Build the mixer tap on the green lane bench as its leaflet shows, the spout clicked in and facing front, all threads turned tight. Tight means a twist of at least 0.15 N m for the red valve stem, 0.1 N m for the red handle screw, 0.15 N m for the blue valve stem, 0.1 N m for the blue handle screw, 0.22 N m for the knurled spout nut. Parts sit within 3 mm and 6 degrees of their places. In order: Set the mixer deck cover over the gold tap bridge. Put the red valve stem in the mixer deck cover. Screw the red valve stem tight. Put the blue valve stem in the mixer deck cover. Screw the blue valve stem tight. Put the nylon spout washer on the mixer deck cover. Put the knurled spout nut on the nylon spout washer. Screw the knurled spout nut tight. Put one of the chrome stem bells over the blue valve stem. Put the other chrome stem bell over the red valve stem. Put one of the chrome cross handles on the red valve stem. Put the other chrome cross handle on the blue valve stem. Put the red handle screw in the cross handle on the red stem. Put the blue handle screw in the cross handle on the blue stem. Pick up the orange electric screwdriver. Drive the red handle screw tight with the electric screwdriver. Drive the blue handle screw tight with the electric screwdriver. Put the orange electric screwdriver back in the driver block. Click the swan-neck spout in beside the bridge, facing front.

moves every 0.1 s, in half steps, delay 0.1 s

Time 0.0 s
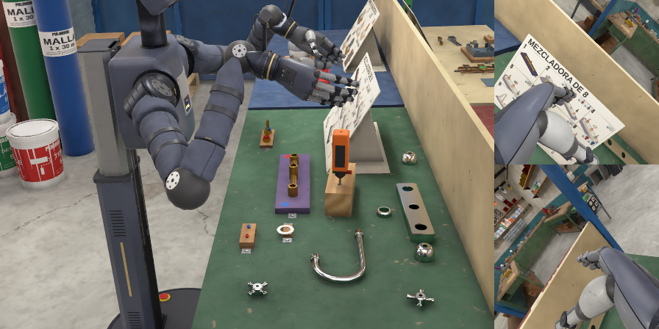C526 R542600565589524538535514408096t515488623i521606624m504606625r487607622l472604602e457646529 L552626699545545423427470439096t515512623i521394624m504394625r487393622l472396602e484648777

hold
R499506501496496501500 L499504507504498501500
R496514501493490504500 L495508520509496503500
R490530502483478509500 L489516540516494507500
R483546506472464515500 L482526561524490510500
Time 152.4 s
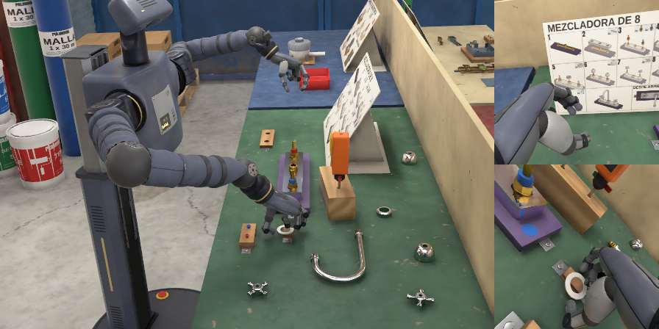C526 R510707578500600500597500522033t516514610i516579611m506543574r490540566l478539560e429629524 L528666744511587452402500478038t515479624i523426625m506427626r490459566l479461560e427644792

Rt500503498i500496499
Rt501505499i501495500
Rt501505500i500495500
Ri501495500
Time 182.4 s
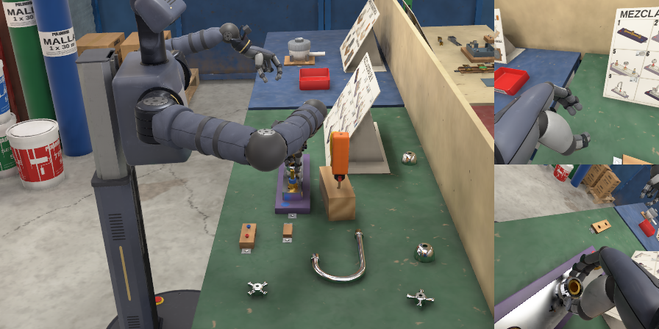C526 R520693647500600500469500595031t514522624i525567625m506568625r490543556l478542551e499638554 L509666776525587457414500449038t515479624i523426625m506427626r490459566l479461560e397644791

R501500501501582499500
R501500501501572499500l501500500
R501500501501566501500e491466494
R501502501500568503500
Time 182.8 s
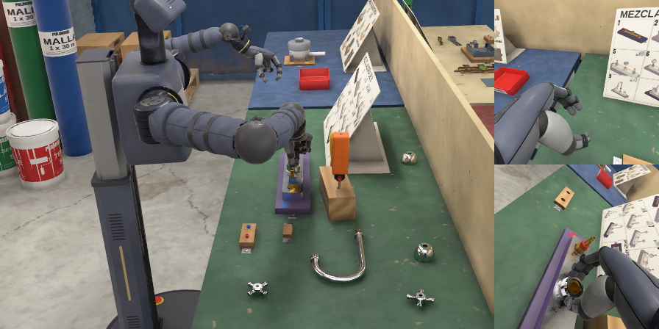C526 R520693647501600500525500597030t512522624i526566625m507568625r490543556l478542551e494630548 L509666776525587457414500449038t515479624i523426625m506427626r490459566l479461560e397644791

R501502501499570501500t508541483
R503502500500574500500
R503502500500582500500
R503502500500590500500t510541483i495480493m498480492e537512548
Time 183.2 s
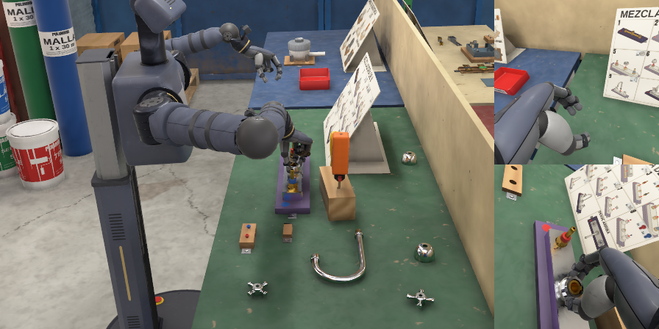C526 R520693647500600500570500571030t512522624i526566625m507568625r490543556l478542551e495628549 L509666776525587457414500449038t515479624i523426625m506427626r490459566l479461560e397644791

R503502500499596499500
R503502500499598499500
R501502499499600501500e549510598
R501502499499600501500e544504601
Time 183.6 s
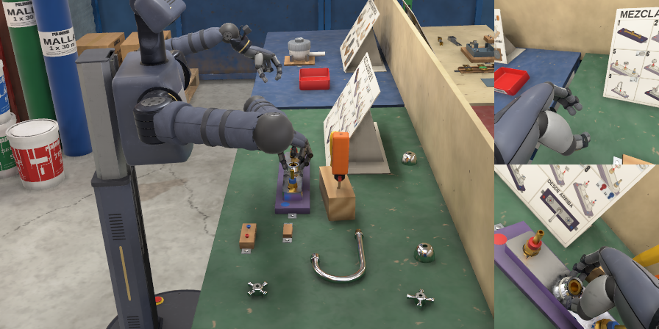C526 R520693646500600501600500509031t516522624i524567626m505568625r490543556l478542551e504631562 L509666776525587457414500449038t515479624i523426625m506427626r490459566l479461560e397644791

R500502500497600500500e537472603
R500502500497600500500e524436610
R500502500496600501500e511416606
R500500500497596503500e504444585
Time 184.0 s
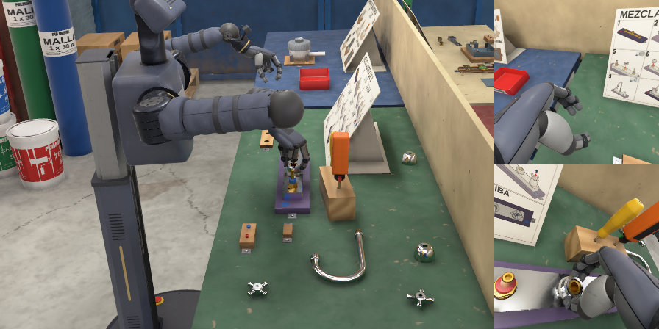C526 R520693646501600501580500440031t516522624i523567626m505568625r490543556l478542551e512625583 L509666776525587458414500449038t515479624i523426625m506427626r490459566l479461560e397644791

R500500500499582501500e501472559
R500500500499568501500e499482541
R499502499499558501500e492462543
R500502500499544501500t502522494i499489497m500490497e484440545
